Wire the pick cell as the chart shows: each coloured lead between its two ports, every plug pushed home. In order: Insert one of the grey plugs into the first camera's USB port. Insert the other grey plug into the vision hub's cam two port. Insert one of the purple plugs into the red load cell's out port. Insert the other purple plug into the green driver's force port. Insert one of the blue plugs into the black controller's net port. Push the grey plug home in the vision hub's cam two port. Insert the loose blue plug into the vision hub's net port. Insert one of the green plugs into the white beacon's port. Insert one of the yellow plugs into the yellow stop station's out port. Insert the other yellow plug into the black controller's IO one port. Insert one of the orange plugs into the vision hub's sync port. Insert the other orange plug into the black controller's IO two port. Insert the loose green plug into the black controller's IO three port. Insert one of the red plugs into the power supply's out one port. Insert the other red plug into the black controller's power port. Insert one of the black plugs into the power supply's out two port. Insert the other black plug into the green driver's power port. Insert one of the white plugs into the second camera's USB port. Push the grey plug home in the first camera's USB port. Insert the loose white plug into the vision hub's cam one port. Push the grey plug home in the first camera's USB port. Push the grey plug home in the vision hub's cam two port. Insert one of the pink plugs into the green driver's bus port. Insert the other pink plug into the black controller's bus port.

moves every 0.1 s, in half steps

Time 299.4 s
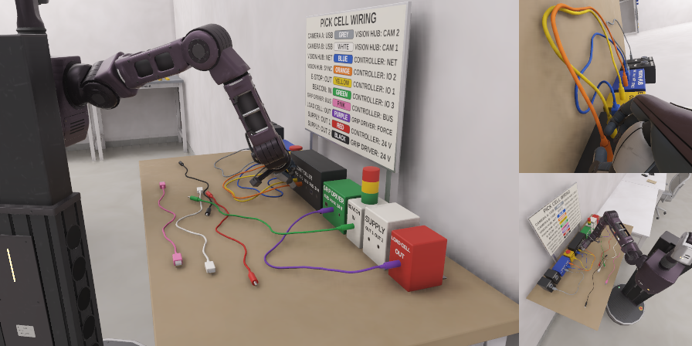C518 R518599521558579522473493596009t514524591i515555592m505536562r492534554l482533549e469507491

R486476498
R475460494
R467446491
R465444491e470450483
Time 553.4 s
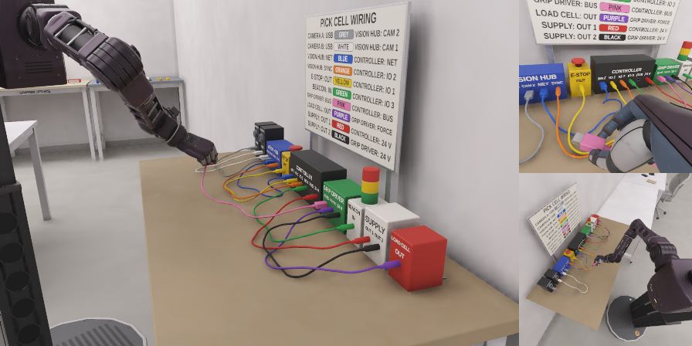C518 R461586541523581554593499462006t514526604i514550606m506538552r492536547l482535543e425515469

Rt503514495m500500501
hold
hold
hold
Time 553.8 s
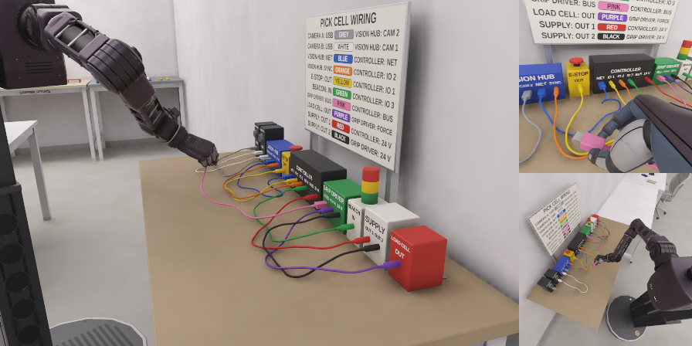C518 R461586540522581555593500463005t515526604i514550606m506538553r492536547l482535543e425515469

hold
hold
hold
hold
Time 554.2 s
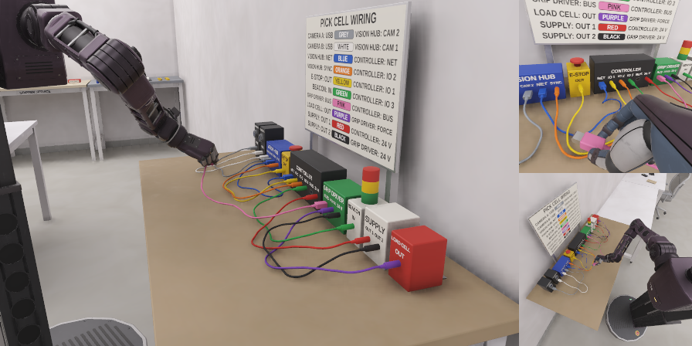C518 R461586540522581555593500462005t515526604i514550606m506538553r492536547l482535543e425515469

hold
R522500490500512500500
R548500474500526500500
R574502456500542500500
R588504443498552501500
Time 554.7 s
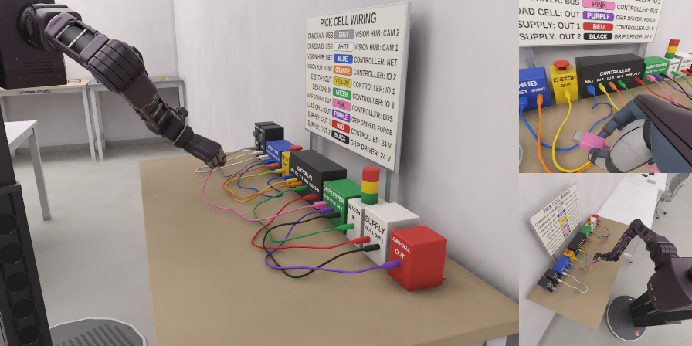C518 R469586535530581551586500450005t515526604i514550606m506538553r492536547l482535543e425515470

R595508433500556500500t500515495i501485494
R592510428500556500500t501518494i502482493
R586512424500554500500t501521492i503479491
R581512417498554501500t502523490i505477489
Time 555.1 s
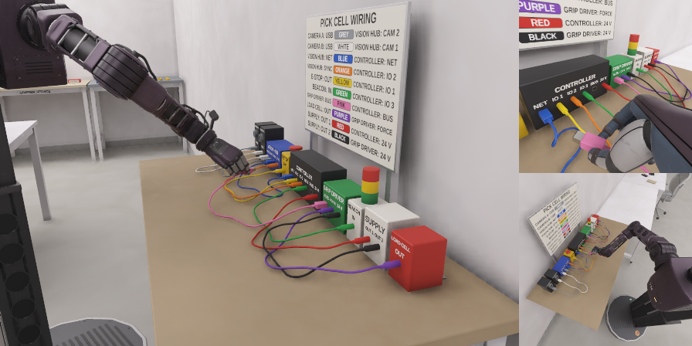C518 R487588521545581537563500422005t515526604i514550606m506538553r492536547l482535543e426519472

R577514413497552499500t502526489i504474487e510520522
R570514412497550499500t502528487i505472485
R558512424499542498500
R540508443500532500500
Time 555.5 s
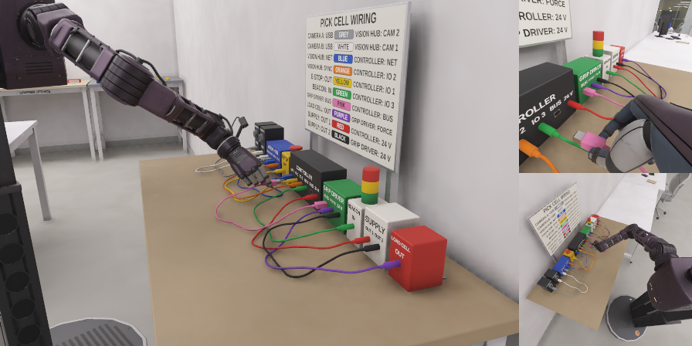C518 R502591504555581521535500406004t515527604i513550606m506538553r492536547l482535543e428523477

R520504467
Rt501524490i505475488
Rt500516494i503483493m500500499
R498498501499502498500t500512496i503486495
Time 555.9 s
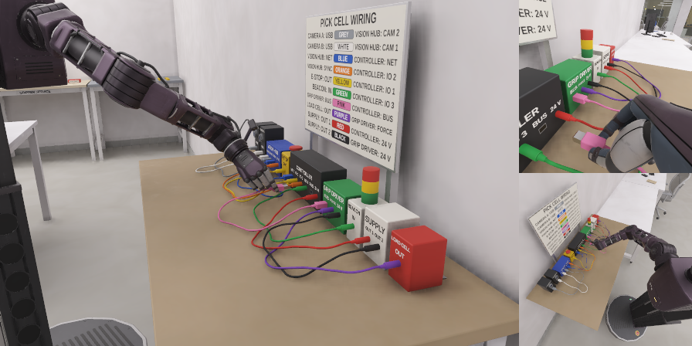C518 R504592500556581517529500404005t515527604i513550606m506538553r492536547l482535543e428524478

hold
Rt500513496i502486495
hold
hold
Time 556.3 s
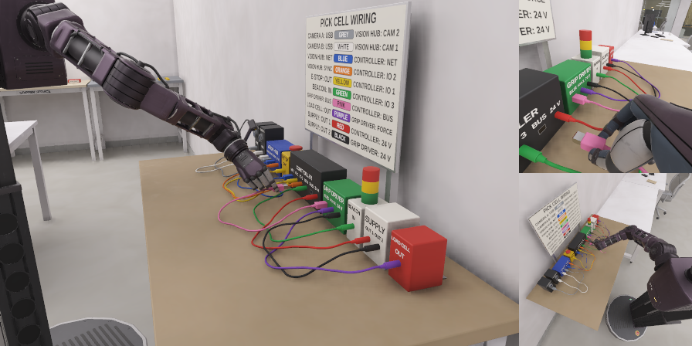C518 R504592500557581516528500404005t514526604i513550606m506538552r492536547l482535543e428525478

hold
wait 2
R510504502500498500500
R521510504500496500500
R536518508500496500500
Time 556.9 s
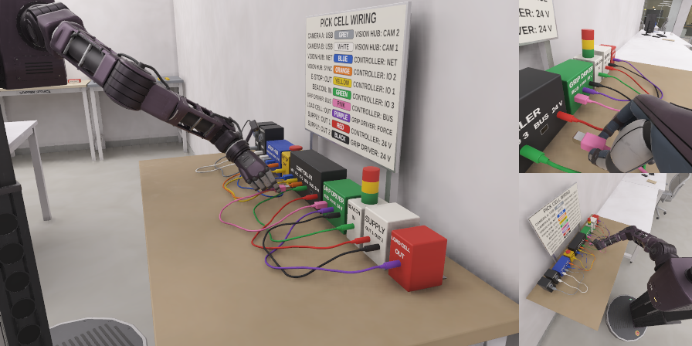C518 R506593500557581517529500404005t514526604i513550606m506538552r492536547l482535543e428526479

R543522509500494500500
R541518508t500517494i503483493m500500501
R531514506498496501500t501520493i504480492
R515506504t501522491i504478490
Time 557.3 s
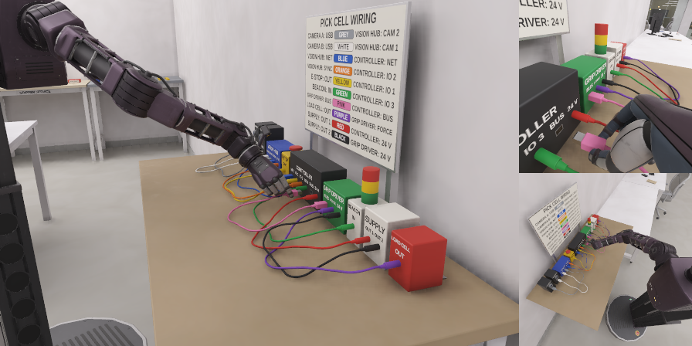C518 R514597501556581518531500405005t514526604i513550606m506538553r492536547l482535543e430531486

Rt501520493i504480492
Rt500513496i502486495
R497498499
hold
hold
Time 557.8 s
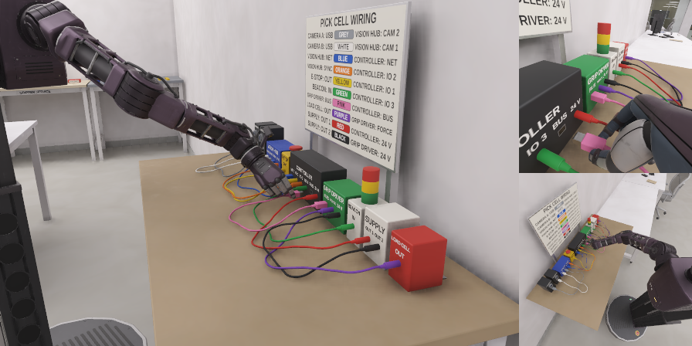C518 R515597501555581518532500405005t513526604i513550606m506538553r492536547l482535543e430531487

R506500504501502497500
R513498505
R519498507501504497500
R519496507
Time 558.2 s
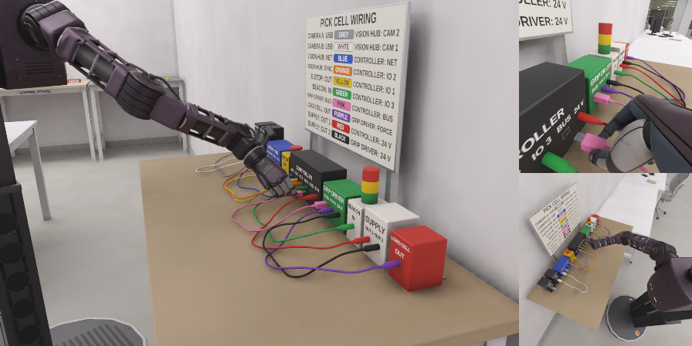C518 R517597502557581518531500405005t513526604i513550606m506538553r492536547l482535543e431532489

R514498507
R510498507499502498500
R506498504
R506498504
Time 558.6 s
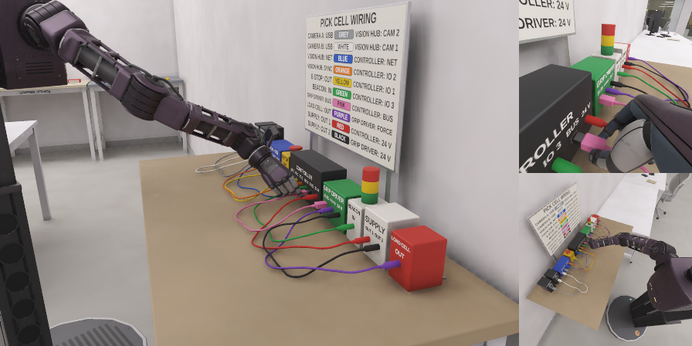C518 R520597503557580517529499404005t513526604i513550606m506538553r492536547l482535543e432533493

R505498502
R505498502
hold
hold
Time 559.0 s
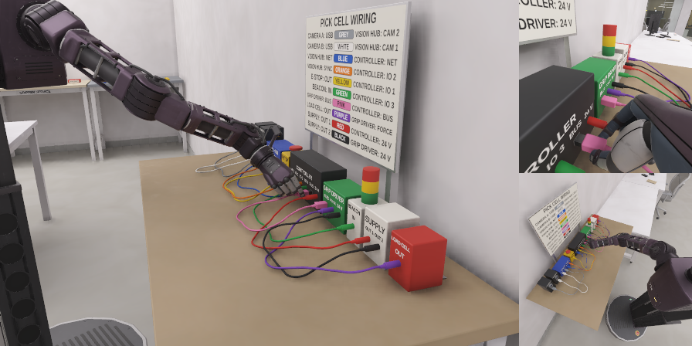C518 R521597503557580517529499404005t512526604i513550606m506538553r492536547l482535543e433534494

Rt503517494i503483493
Rt503520493i503480492
Rt504522491i504478490
R501498506t504529487i503470484
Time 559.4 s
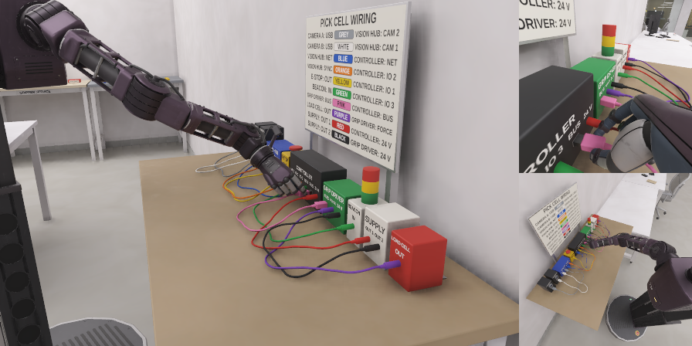C518 R521597502557580517529499404004t513527604i521550606m506538553r492536547l482535543e433534494

Rt505532483i499467479
R500500509t506529486i503469482
R501500508503502501500t507525489i504473487
R504500509503504501500t507528487i505471485
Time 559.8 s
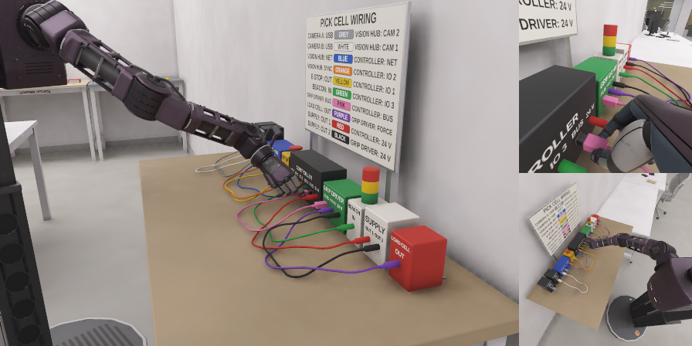C518 R521597504557580517529500404004t512527604i513550606m506538553r492536547l482535543e433534495

R509500509503506501500t507531484i507468482
R509502509503506501500t507532483i507467481
R510502508503506501500
R510502508503506501500
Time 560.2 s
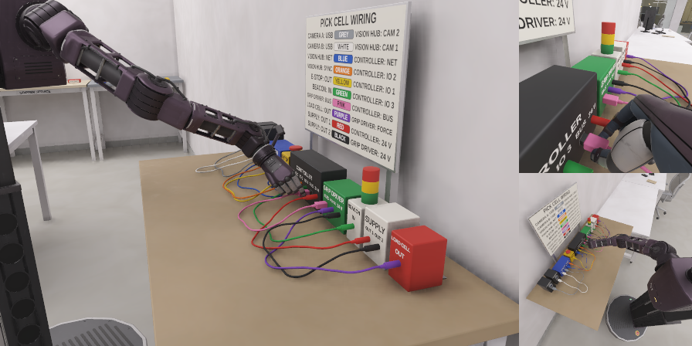C518 R522597504557580516524502403004t512528604i513550606m506538553r492536547l482535543e434534498

R511502510503506501500t508532483
R514504511
R516504510502502499500
R518504511
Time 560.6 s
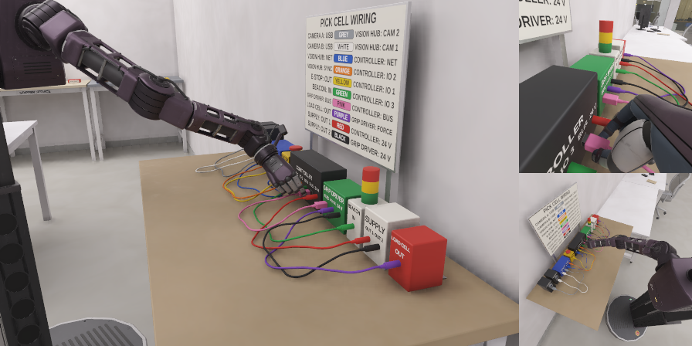C518 R523597505558580515521503402004t510528604i513551606m506538553r492536547l482535543e435535502

R519502513502500499500
R519502513t507531484i508466480
hold
R509502511
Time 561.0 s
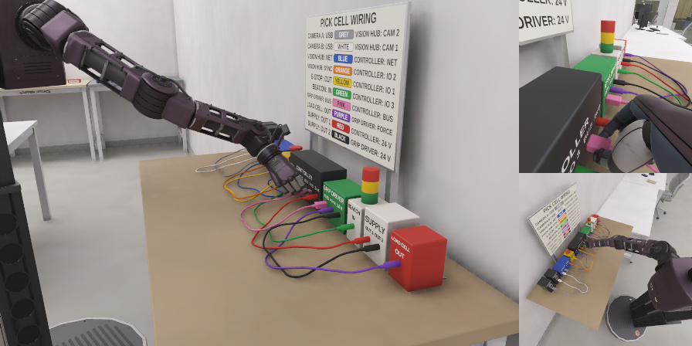C518 R524597505558580514520503402003t509528603i513551606m506538553r492536547l482535543e435535504

hold
hold
Rt509531484i508465479
R510502513t509532483i508464478
hold
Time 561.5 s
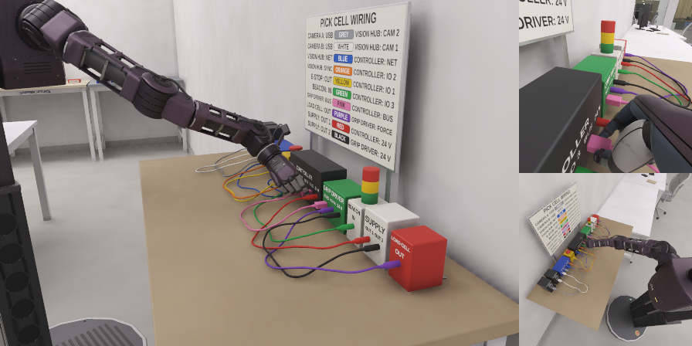C518 R525597505558580514520503402003t508529603i513551606m506538553r492536547l482535543e436535505

hold
hold
R502500505499492498500
R496498502497486497500t508525489i506470485
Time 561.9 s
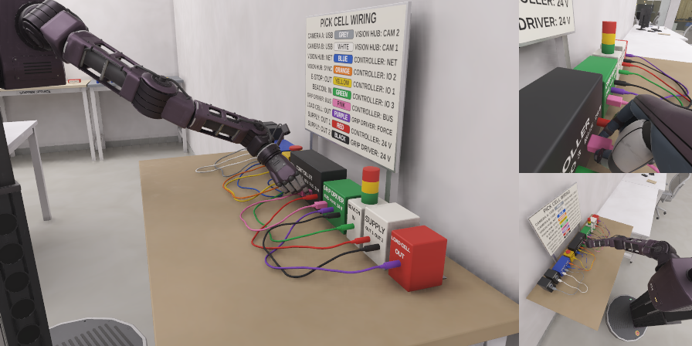C518 R524597505558580515523502403003t509529603i513551606m506538553r492536547l482535543e435535504

Rt502509498i502489497
R499498503497492499500t499499500i500501500
Rt498498500i499503500
Rt499496499i500504499
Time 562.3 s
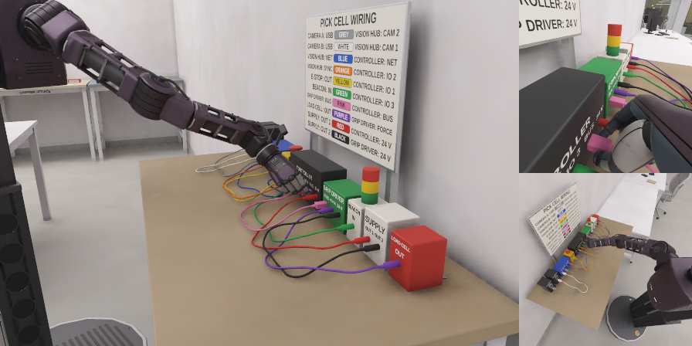C518 R524597505557580517527501404007t508527604i512555606m506538553r492536547l482535543e434534500

R499500503500500500500t502494500i500504499m500498503r500500503l500499501
Rt503496501m500499503r500499503l500498505
Rt504498501i500501500m500499506r500498506l500499503
R495496498i500499500m499500505r500500504
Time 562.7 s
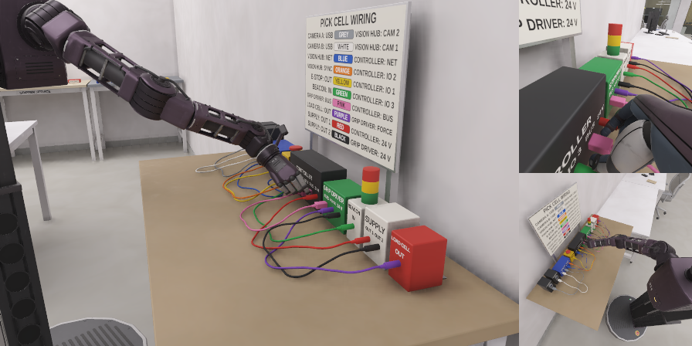C518 R525597505557580517527501404012t511522604i512558605m506536558r492534552l482533546e434534500

R487486495i500498500m499500505r500500503l500500501
R474474492m500500504r500500502
R462458489m500500502
R455450487m500500501l501500501e489458426
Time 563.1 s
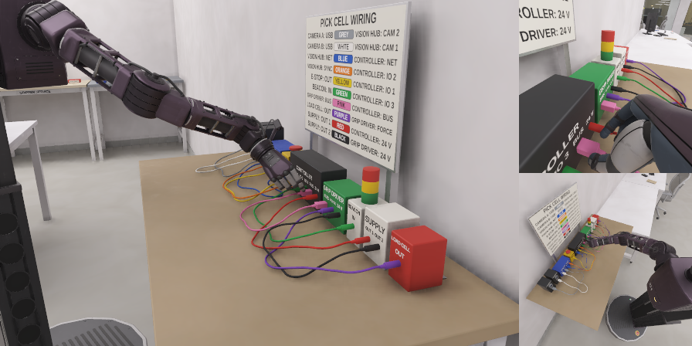C518 R520592503558580517527501404011t512522604i513556605m505536562r492534554l482533547e433532492

R459452488r500500501l501500501
R467464491l500500501
R480480496l500500501
Rl500500501
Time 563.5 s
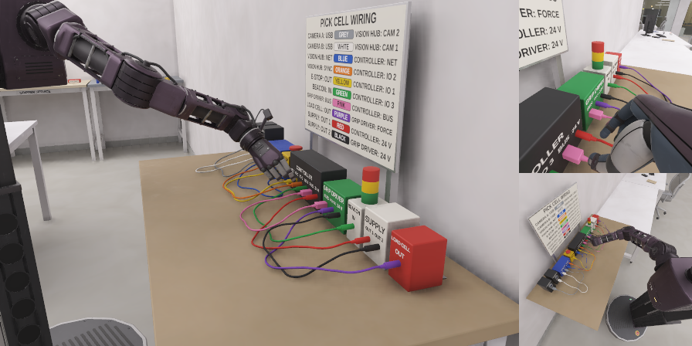C518 R514586502558580517527501404011t512522604i513556605m505536562r492534555l482533549e431525483

Rl500500501
Rl500500501
hold
R494488501t501496500i500504500
R486470498
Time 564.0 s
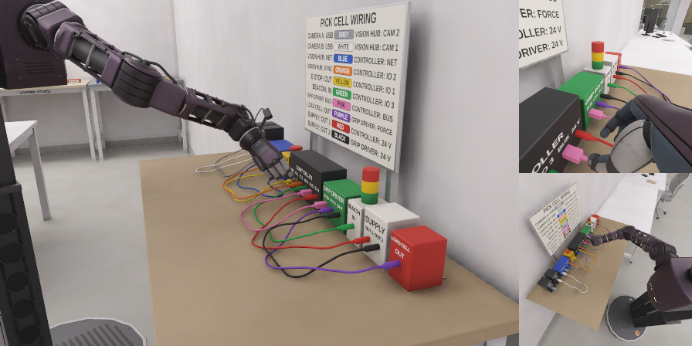C518 R514585502557580517527501404014t513520604i513558605m505536562r492534555l482533550e431525482

R475448494t500492500i500508500
R465430491
R458418490t500491500i500509500
R458414488
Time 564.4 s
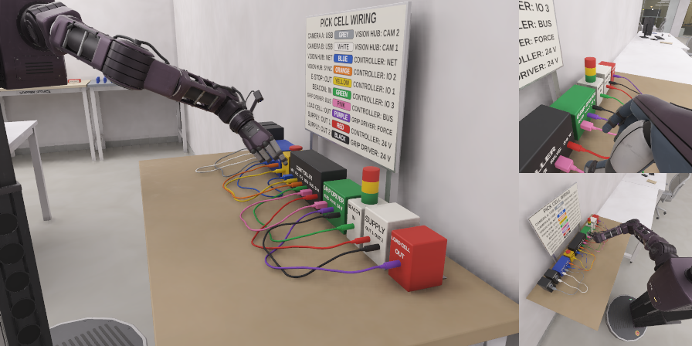C518 R508572500558580517527501404027t512512604i513567606m505536562r492534555l482533550e430515474

R463422490t500491500i500509500
R471438493i500506500
R479460496
R488480499
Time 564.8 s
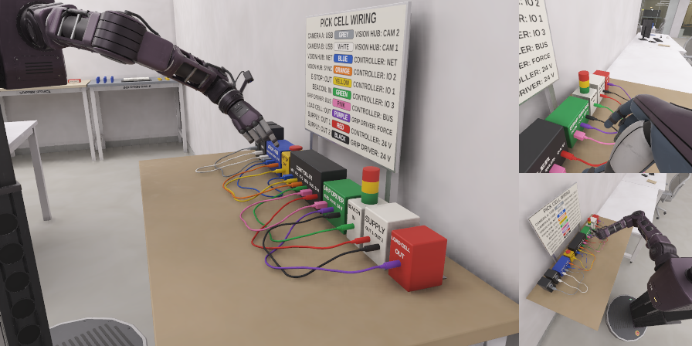C518 R503561498558580517527501404038t512505604i513574606m505536562r492534555l482533550e429501469

R496494500
hold
hold
hold
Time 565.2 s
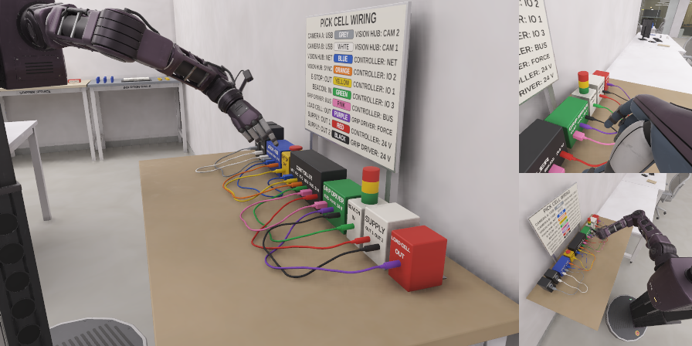C518 R503561498557580517527501404038t512505604i513574606m505536562r492534555l482533550e429500469

hold
hold
hold
hold
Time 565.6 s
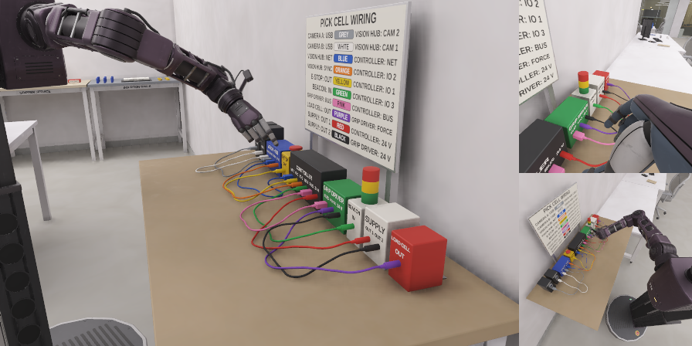C518 R503561498557580517527501404038t512505604i513574606m505536562r492534555l482533550e429500469

hold
hold
hold
hold
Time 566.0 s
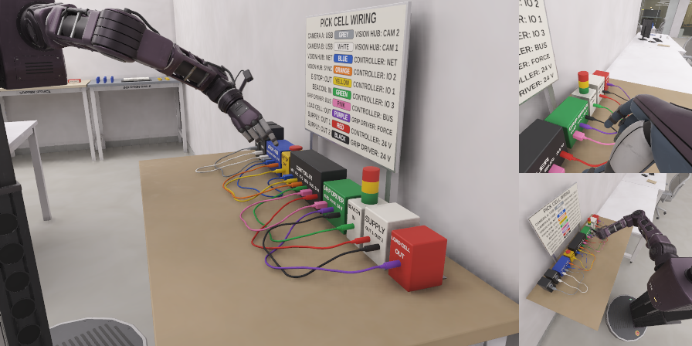C518 R503561498557580517527501404038t512505604i513574606m505536562r492534555l482533550e429500469

done
